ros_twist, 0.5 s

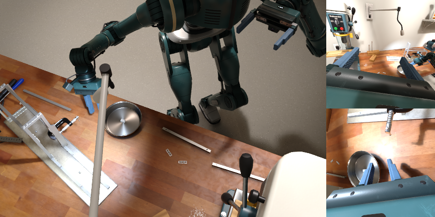R 216 -560 70, 55 -7 -83, -58 -74 -33, 36. L 378 -62 411, 43 -90 -7, -89 -42 -16, 110. Camera 854 -521 1058, -48 17 -86, 37 93 -2

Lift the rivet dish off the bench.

right_twist: {linear: {x: 0.007, y: 0.027, z: -0.023}, angular: {x: 0.01, y: 0.00, z: 0.00}}
right_gripper: {position: 0.026}
left_twist: {linear: {x: 0.000, y: 0.000, z: 0.000}, angular: {x: 0.00, y: 0.00, z: 0.00}}
left_gripper: {position: 0.110}
